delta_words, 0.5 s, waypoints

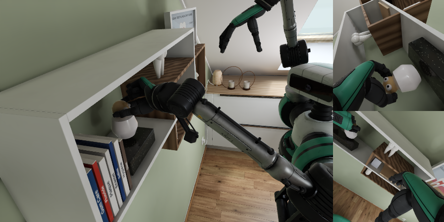R 235 173 747, 0 100 0, -95 0 32, 96, tips 15 -12 123, 21 106 124, 4 106 125, -13 107 122, -28 104 102. L -142 249 519, -94 30 13, -14 0 -99, 42, tips 16 -17 125, 24 -74 125, 7 -74 126, -10 -41 57, -21 -40 52. Camera 391, -4 46 89, 100 9 0

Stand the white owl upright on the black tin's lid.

R right 0 L right 20 down 3 near 22 tipaway 0 close 15t500486497i499508499m500507498r499499499l500499499
